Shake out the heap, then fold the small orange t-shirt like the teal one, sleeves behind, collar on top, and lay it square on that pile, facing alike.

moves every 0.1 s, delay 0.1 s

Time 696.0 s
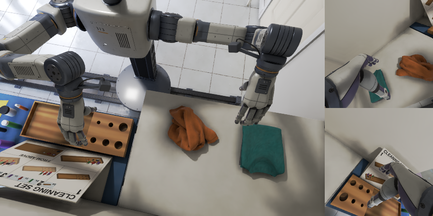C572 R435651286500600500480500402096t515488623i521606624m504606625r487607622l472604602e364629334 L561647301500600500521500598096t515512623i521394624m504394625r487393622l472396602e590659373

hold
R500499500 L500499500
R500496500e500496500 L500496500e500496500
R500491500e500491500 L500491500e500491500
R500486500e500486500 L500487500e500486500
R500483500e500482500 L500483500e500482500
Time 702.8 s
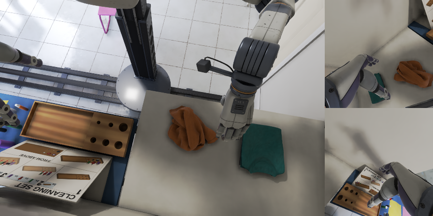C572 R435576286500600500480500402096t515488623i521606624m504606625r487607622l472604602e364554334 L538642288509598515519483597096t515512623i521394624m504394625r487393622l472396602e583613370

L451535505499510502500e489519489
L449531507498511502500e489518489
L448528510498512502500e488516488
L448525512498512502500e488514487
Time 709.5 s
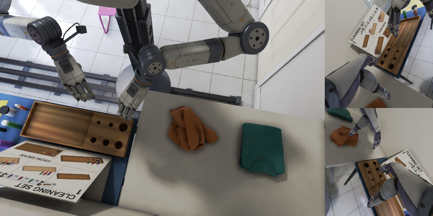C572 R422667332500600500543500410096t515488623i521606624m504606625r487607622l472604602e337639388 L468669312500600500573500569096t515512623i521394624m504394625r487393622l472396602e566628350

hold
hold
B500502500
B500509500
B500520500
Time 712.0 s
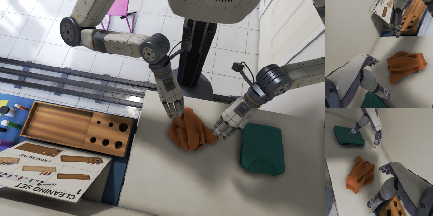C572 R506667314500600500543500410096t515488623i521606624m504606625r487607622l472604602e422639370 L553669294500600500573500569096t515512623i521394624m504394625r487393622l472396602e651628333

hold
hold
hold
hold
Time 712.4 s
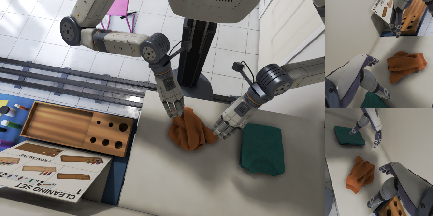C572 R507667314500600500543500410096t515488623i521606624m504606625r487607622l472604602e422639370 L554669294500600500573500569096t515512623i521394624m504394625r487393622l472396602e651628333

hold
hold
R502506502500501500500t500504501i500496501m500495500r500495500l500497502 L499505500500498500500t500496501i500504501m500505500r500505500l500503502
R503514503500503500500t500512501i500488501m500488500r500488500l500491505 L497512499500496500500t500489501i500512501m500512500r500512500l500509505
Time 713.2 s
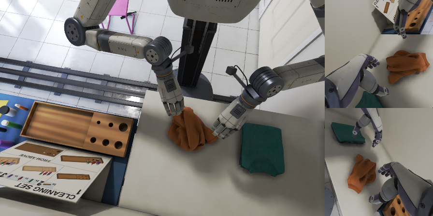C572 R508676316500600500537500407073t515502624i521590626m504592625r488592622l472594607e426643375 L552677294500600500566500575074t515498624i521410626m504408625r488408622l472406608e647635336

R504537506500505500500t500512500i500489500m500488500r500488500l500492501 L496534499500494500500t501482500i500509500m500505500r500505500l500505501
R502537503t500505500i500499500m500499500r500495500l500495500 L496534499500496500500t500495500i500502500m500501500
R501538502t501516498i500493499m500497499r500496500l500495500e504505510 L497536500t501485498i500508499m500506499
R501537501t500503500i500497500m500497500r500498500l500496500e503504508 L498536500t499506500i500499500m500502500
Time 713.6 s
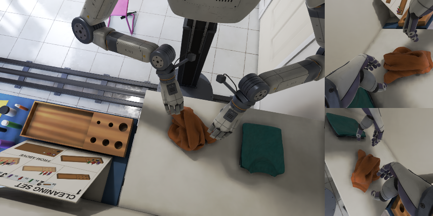C572 R510691318500600500532500405052t515514624i521581626m504581625r488580622l473583609e428647381 L550691293500600500560500580054t516485625i521417626m504414625r488415622l473413609e643641340

R500535500t500510499i500492499m500494499e504504507 L499535500
R500533500t499495500i500500501m500497500e505504507 L499532500t499509500
R500527500t500496500i500501500l500499500e504504505 L499527501
R500520500e504503503 L499520500
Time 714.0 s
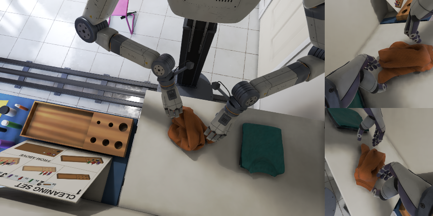C572 R510704318500600500532500405040t515521624i521575625m504577625r488578622l473580609e430648383 L550704294500600500560500580059t515490625i521416626m504416625r488415622l473413609e641644343

R500511500e502502502 L500511500
R500504500500501500500e501500501 L500504500
hold
hold
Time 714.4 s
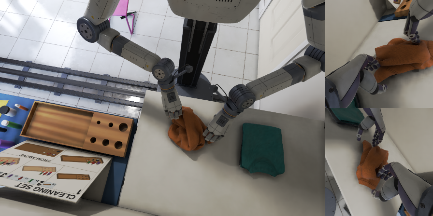C572 R510708318500600500531500405045t515517624i521577625m504577625r488578622l473579609e431649384 L550708294500600500560500580060t515491624i521416626m504416625r488415622l473413609e640645344

hold
R499506500 L500506500
R499511501 L499511500
R499515501 L499515500500499500500
R500514501 L499515500
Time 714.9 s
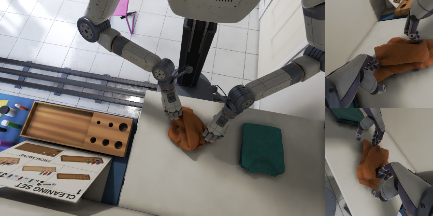C572 R510711318500600500531500405045t515517624i521577625m504577625r488578622l473579609e432649385 L549711294500600500560500580060t515491624i521416626m504416625r488415622l473413609e639646345

R499515501 L499515500
R500514501 L499514500
R499510501 L499509500
hold
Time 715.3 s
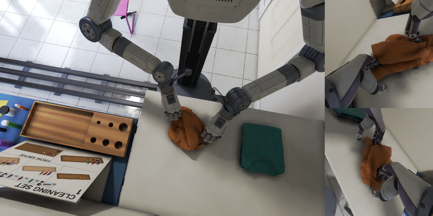C572 R509716318500600500531500405045t515517624i521577625m504577625r488578622l473579609e433650385 L549716294500600500560500580060t515491624i521416626m504416625r488415622l473413609e637648346

Li500499500
hold
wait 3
R500502500 L500502500i500500499
R500503500 L500503500
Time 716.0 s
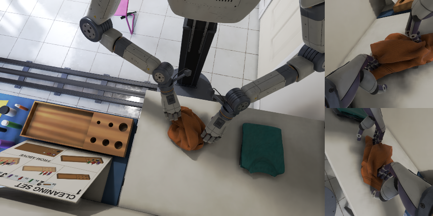C572 R509717318500600500531500405045t515517624i521577625m504577625r488578622l473579609e433650386 L549717294500600500560500580060t515491624i521416625m504416625r488415622l473413609e637648346

R500503500 L500503501
R500502500i500499500 L500503500i500499500
R500502500m500500501 L500503500
hold
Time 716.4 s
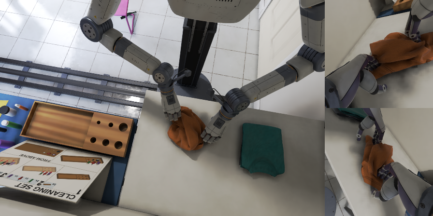C572 R509718318500600500531500405045t515517624i521577625m504577625r488578622l473579609e433650386 L549718294500600500560500580060t515491624i521415625m504416625r488415622l473413609e637648346

R500502500 L500502500i500500501
hold
R500502500 L500502500500500500500
Rm500501500
R500503500 L500503500
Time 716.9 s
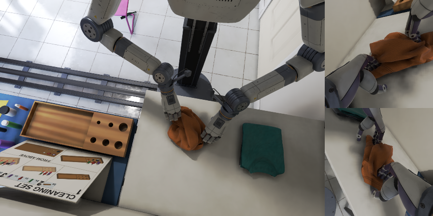C572 R509718318500600500531500405045t515517624i521577625m504576625r488578622l473579609e433651386 L549718294499600499560501580060t515491624i521416626m504416625r488415622l473413609e637648347

hold
hold
Ri500499501
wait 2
Rm500502501
Li501499500
hold
Ri500500499
Rt500504500i500492499m500496500r500495500l500495500 Lt500494500i500504500m500505500r500505500l500505500
Ri500493499m500495500 Li500505500
Rt500504500i500495500m500495500r500495500l500495500 Li500505500m500505500r500505500l500505500
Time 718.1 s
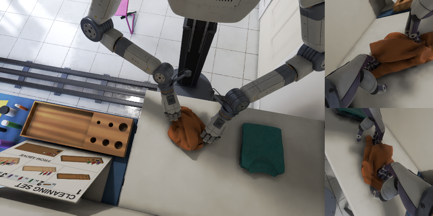C572 R509718318500600499531499405041t515518624i521574625m504575625r488575622l473577609e433651386 L549718294499600499560501580056t515488624i521417625m504418625r488418622l473416609e637648347

Rt500503500i500495500m500495500r500495500l500495500 Lt500496500i500505500m500505500r500505500l500505500
Rt500503500m500495500r500495500l500495500 Lt500496500i500505500m500505500r500505500l500505500
R499503501t500503500i500495500r500495500l500495500 Li500505500m500505500r500505500l500505500
Rt500503500i500495500m500496500r500495500l500495500 Lt500496500i500505500m500505500r500505500l500505500
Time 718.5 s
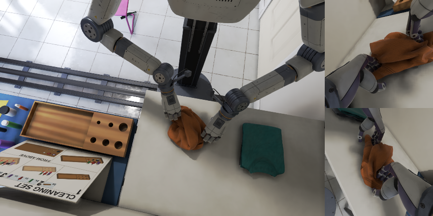C572 R510718318500600499531499405031t515522624i521569625m504568625r488569622l473571609e433651386 L549719294499600499560501580044t515483624i521423625m504424625r488424622l472422609e637648347

Rt499503500i500495500m500496500r500495500l500495500 Li500505500m500505500r500505500l500505500
Rt499503501i500494500m500496501r500495500l500495500 Lt500496500i500505500m500505500r500505500l500505500
Rt500498501i500494500m500496501r500495500l500495500 Lt500496500i500505500m500505500r500505500l500505500
Ri500494500m500495500r500495500l500495500 Lt500496500i500505500m500504500r500505500l500505500
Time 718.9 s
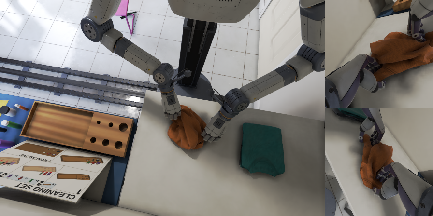C572 R510718318500600499531499405023t515526625i521564626m504564625r488563622l472564609e433651386 L549719294500600499560501580035t515479624i521429625m504430625r488430622l472429609e637648347

Rt500498500i500493500m500495500r500495500l500495500 Lt500496500i500505500m500504500r500505500l500505500
Ri500493500m500495500r500494500l500495500 L501502500t500496500i500505500m500504500r500505500l500505500
Ri500493499m500495500r500494500l500495500 L501503500t500496500i500506500m500504500r500505500l500505500
Ri500492499m500495500r500494500l500495500 Lt500496500i500506500m500504500r500505500l500505500
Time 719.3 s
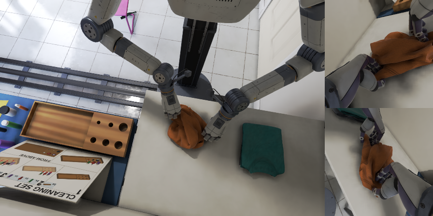C572 R510718318500600499531499405019t515523625i521557626m504557625r488556622l472558609e433651386 L549719294499600499560501580025t515474624i521434626m504435625r488436622l472435609e637648347

Ri500493499m500495500r500494500l500495500 Lt500496500i500506500m500504501r500505500l500505500
Ri500494499m500496500r500494500l500495500 Lt500496500i500506500m500504501r500505500l500505500
Ri500494499m500496501r500495500l501495500 Lt500496500i500506500m500504501r500505500l500506500
Rm500496501 Lt500495500i500506500m500505500r500505500l500506500
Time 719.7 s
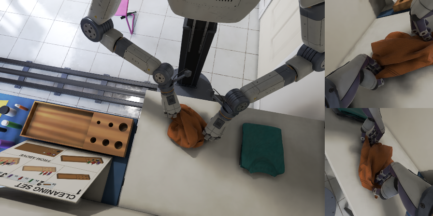C572 R510718318500600500531500405013t515523625i521551625m504551625r487549622l472552609e433651386 L549719293499600499560501580014t515470624i521441626m504440625r488442622l472441609e637648347

Rt500504499i500498499m500498500 Lt500495500i500507500m500505500r500505500l501506500
Rt501521496i499494498m500498498l500499500 Lt500495500i500507499m500505500r500505500l501506500
Rt503534489i498487494m500495496 Lt500495500i500508498m500505500r500506500l501505500
Rt505539484i498482491m501492495 Lt500494500i500507498m500505500r500506500
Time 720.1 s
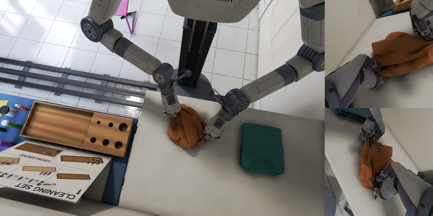C572 R509718318500600500531500405002t515531624i521548625m504548624r488547622l473549609e433651386 L549719293499600499560501580004t515466625i521447626m504446625r488448622l472449610e637648347

Rt505535484i497481490m501491495 Lt500493499m500505500
Ri496481490m501490495 Lt500497499m500505500
Rt504535484i497480490 Lt501488497i499505498m500502499
Rm500489495 Lt502474490i498512495m500505497
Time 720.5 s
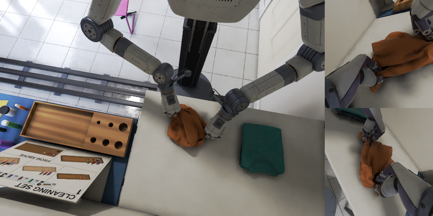C572 R509718318500600500531500405000t515534624i521548625m506549625r488547622l472549609e433651386 L549718293500600499560501580002t515467626i522450626m504450626r488453622l473451609e637648347

Lt504461482i497519491m500508495
Rt504536483m500488494 Lt505460480i497521490m501510495
Rt505537483m503489495
R499503500 Lt505461480
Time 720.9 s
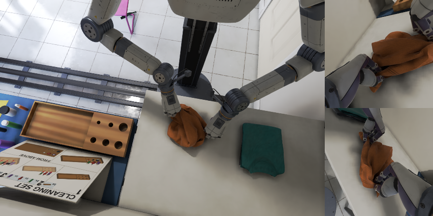C572 R510718318500600500531500405000t515533624i521548625m502548625r488547622l472549609e433651386 L549719294500600499560501580000t516463625i522449626m505449625r488453622l473451609e637648347

hold
hold
Rm500488493
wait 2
R500502500
hold
R500503500
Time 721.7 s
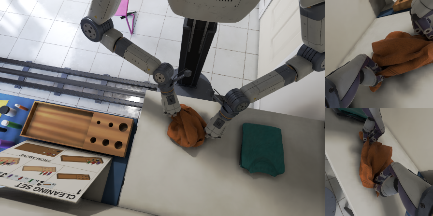C572 R509718318500600500531500405000t515534624i522548625m505548626r488547622l472549609e433651386 L549719294500600500560501580000t516463625i522449626m506449626r488453622l473451609e637648347

hold
L500502501
hold
L500503500
Lm499511494
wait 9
R498494498 L501494499500500500500
R497485495499500499500 L501485498
R495474490498500499500 L501473495499500501500
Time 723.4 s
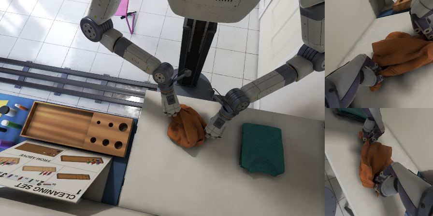C572 R509715318500600500531500405000t515534624i522548625m505548626r488547622l472549609e432650385 L549716293500600500560500580000t516463625i522449626m506449626r488453622l473451609e637648346

R495466487498500499500 L501464494498500501500
R494459484498501499500 L501458493498501502500
R494457482497501499500 L501455492498501502500
R495456480496501499500e490490484 L501454489497500502500
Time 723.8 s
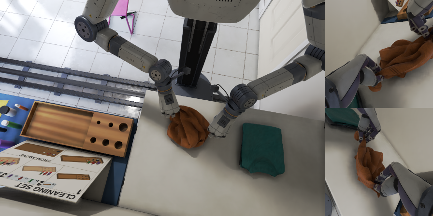C572 R507701312502600496530496405000t515534624i522548625m505548626r488547622l472549609e428647382 L549701291497600497560504580000t516463625i522449626m506449626r488453622l473451609e642643344

R495457479496501499500 L500456488497500502500
R495457478496501499500 L499458486497500503500
R495458477496501499500 L499458485496500503500e506487484
R495458476495501499500 L499458484496500503500e505487484
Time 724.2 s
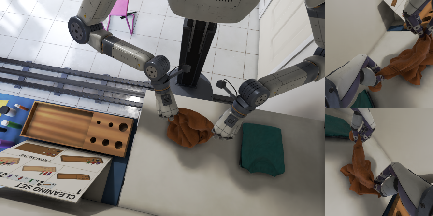C572 R505684303503599490529490405000t515534624i522548625m506548626r488547622l472549609e426643375 L549683285494599492560510580000t516463625i522449626m506449626r488453622l473451609e644639339

R495459475495501498500 L500458483496500503500
R495459475495502498500 L499459482496500503500
R495458475495502498500 L499459481496500503500
R495458476495501499500 L499459481496500503500
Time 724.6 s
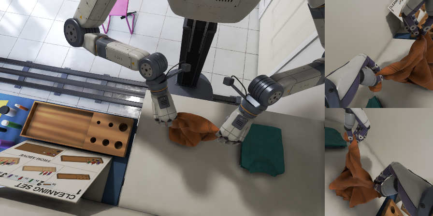C572 R503667293505598483526483405000t515534624i522548625m506548626r488547622l472549609e425640368 L549667278490599486559517579000t516463625i522449626m506448626r488453622l473451609e645635333

R495459476495501499500 L498458482495500504500
R495458477494501499500e497487478 L498458483495500504500
R495458479494501498500 L498458484496500503500
R495456480495501498500 L499457484496500503500
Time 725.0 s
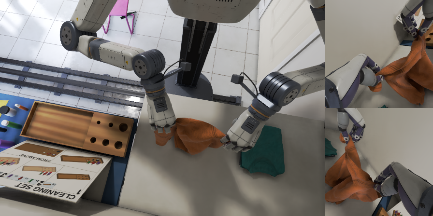C572 R501651284506597476525475406000t515534624i522548625m506548626r488547622l472549609e424635360 L548651271485597480558524578000t516463625i522449626m506448626r488453622l473451609e645631327

R496456481496501499500 L498456484496500503500
R496455482495501499500 L499455485496500503500
R497456483495501499500 L499455485496500503500
R496455483495501499500 L499455486496500503500
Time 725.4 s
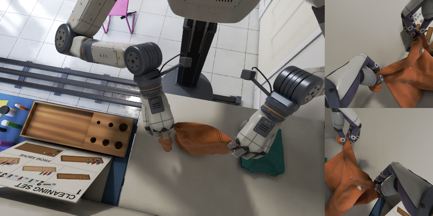C572 R499633276508595470523469408000t515534624i522548625m506549626r488547622l472549609e424630351 L547633265482595475557531576000t516463625i522449626m506448626r488453622l473451609e643626319

R496455483495500499500 L498455486496500503500e495483480
R496455484495500499500 L498455486496500503500
R496454485495501499500e501478478 L499454486496500503500
R497456486496501499500 L499456488497500503500
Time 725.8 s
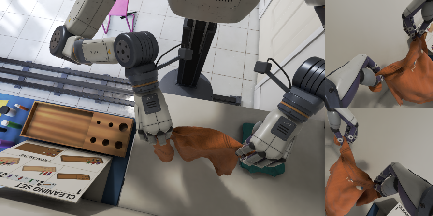C572 R498615270509593464522463410000t515534624i522548625m506549626r488547622l472549609e425623342 L546615259478593470556537574000t516463625i522449626m506448626r488453622l473451609e641619312

R498460488496500499500 L499460489497500503500
R498467491497500499500 L499467491497500502500
R498475493497500499500 L499476494
R499486496 L499486497498500501500
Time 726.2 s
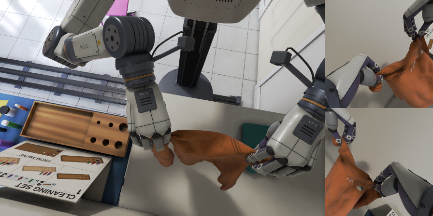C572 R497601265510591460521459411000t515534624i522548625m506549626r488547622l472549609e426616336 L546602255476591467555541573000t516463625i522449626m506448626r488453622l473451609e638615306

L500494498499500501500
hold
hold
hold
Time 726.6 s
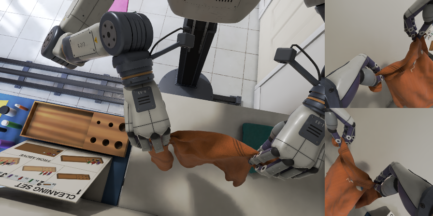C572 R497600265510591459521458412000t515534624i522548625m506549626r488547622l472549609e426616336 L546600255475591466554542573000t516463625i522449626m506448626r488453622l473451609e637614306

hold
hold
hold
hold
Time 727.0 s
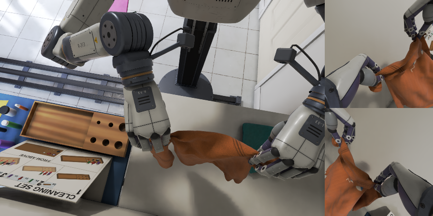C572 R497600265510591459521458412000t515534624i522548625m506549626r488547622l472549609e426616336 L546600255475591466554542573000t516463625i522449626m506448626r488453622l473451609e637614306

hold
hold
hold
hold
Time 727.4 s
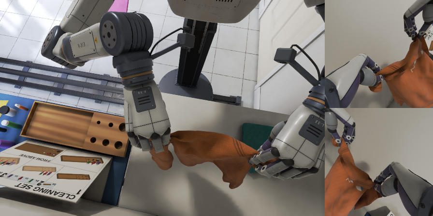C572 R497600265510591459521458412000t515534624i522548625m506549626r488547622l472549609e426616336 L546600255475591466554542573000t516463625i522449626m506448626r488453622l473451609e637614306

hold
hold
hold
hold
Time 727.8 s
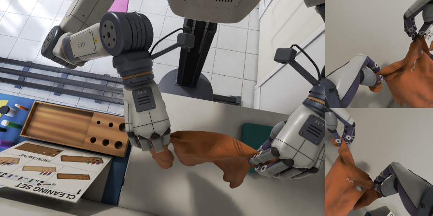C572 R497600265510591459521458412000t515534624i522548625m506549626r488547622l472549609e426616336 L546600255475591466554542573000t516463625i522449626m506448626r488453622l473451609e637614306

hold
hold
hold
hold
hold
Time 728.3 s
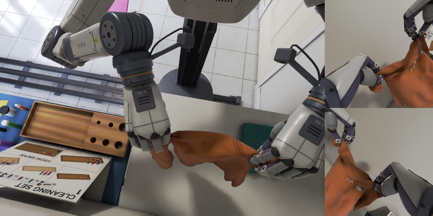C572 R497600265510591459521458412000t515534624i522548625m506549626r488547622l472549609e426616336 L546600255475591466554542573000t516463625i522449626m506448626r488453622l473451609e637614306

hold
hold
hold
hold
R497548485 L497548486
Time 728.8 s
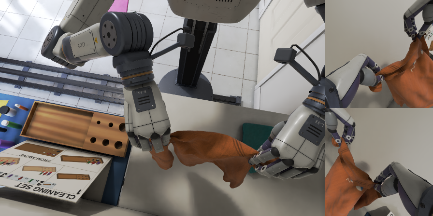C572 R497600265510591459521458412000t515534624i522548625m506549626r488547622l472549609e426616336 L546600255475591466554542573000t516463625i522449626m506448626r488453622l473451609e637614306

R495588474 L494588474
R495583478 L495583477
R498527492 L498527491
R502458512e497479485 L503457512
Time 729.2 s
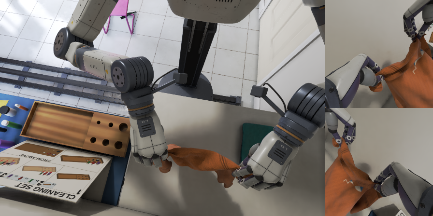C572 R495624257510591459521458412000t515534624i522548625m506549626r488547622l472549609e426628345 L544625247475591467554542573000t516463625i522449626m506448626r488453622l473451609e638625314

R505413527e498458467 L506413527
R505424525e500462470 L506424525
R502475510 L502475510
R498545485 L496544486
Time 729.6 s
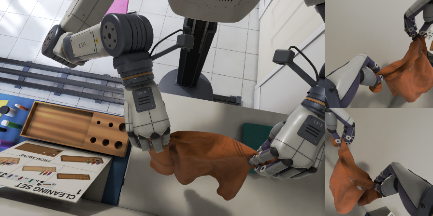C572 R497600266510590458521457412000t515534624i522548625m506549626r488547622l472549609e426616336 L546600255475590466554543572000t516463625i522449626m506448626r488453622l473451609e637615306

R494587471 L493588471
R495577477 L495577477
R498529493 L499529493
R503457514e498480485 L503456514
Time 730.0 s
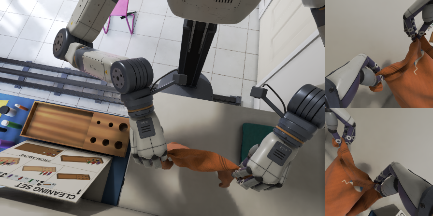C572 R495624257510591459521458412000t515534624i522548625m506549626r488547622l472549609e426627345 L544624247475591467554542573000t516463625i522449626m506448626r488453622l473451609e638625314

R506414528e499459467 L506414528
R505424524 L505425524
R502475509 L502475509
R497544486 L497544485
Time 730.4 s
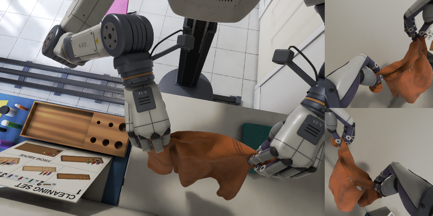C572 R497601265510590458521457412000t515534624i522548625m506549626r488547622l472549609e426616336 L546601255475590466554543572000t516463625i522449626m506448626r488453622l473451609e637615306

R494587472 L494587471e506534528
R495578477 L495578477e505529525
R498528493 L499528493e502510510
R503457513 L503457513e500484488
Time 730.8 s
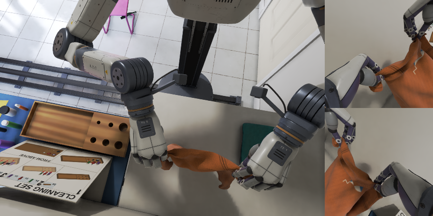C572 R495624257510591459521458412000t515534624i522548625m506549626r488547622l472549609e426627345 L544624247475591467554542573000t516463625i522449626m506448626r488453622l473451609e638625314

R506413527 L506413528
R505425524 L505425524
R502467512 L502467512
R500496501
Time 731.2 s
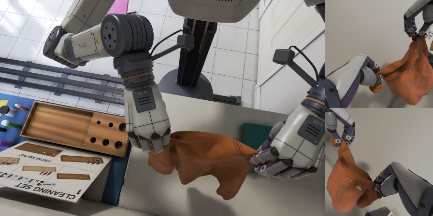C572 R497600266510590458521457412000t515534624i522548625m506549626r488547622l472549609e426616336 L546600255475590466554543572000t516463625i522449626m506448626r488453622l473451609e637614306

hold
hold
hold
hold
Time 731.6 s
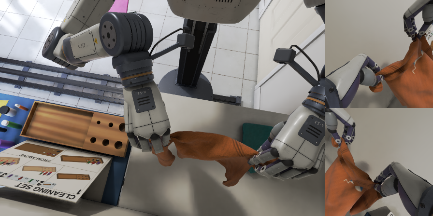C572 R497600265510591459521458412000t515534624i522548625m506549626r488547622l472549609e426616336 L546600255475591466554542573000t516463625i522449626m506448626r488453622l473451609e637614306

hold
hold
hold
hold
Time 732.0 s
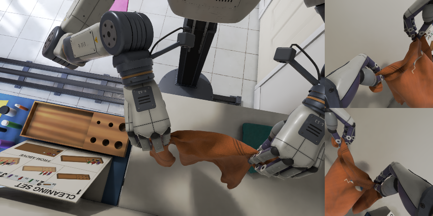C572 R497600265510591459521458412000t515534624i522548625m506549626r488547622l472549609e426616336 L546600255475591466554542573000t516463625i522449626m506448626r488453622l473451609e637614306

hold
hold
hold
hold
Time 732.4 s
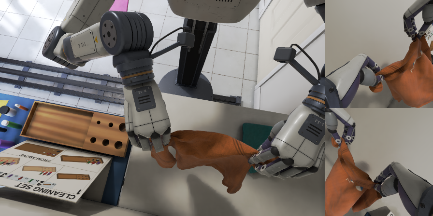C572 R497600265510591459521458412000t515534624i522548625m506549626r488547622l472549609e426616336 L546600255475591466554542573000t516463625i522449626m506448626r488453622l473451609e637614306

hold
hold
hold
R500500500
